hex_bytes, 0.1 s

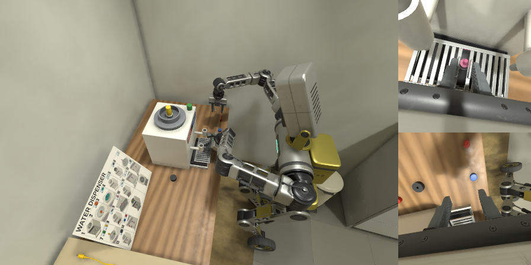R 111 882 945, 1 100 0, 98 -1 -21, 50. L 21 988 716, -65 75 10, 16 1 99, 27. Base. Camera 1066, -1 76 65, 100 1 0

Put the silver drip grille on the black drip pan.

8008008008008008008A980D807814800800800D84800800800
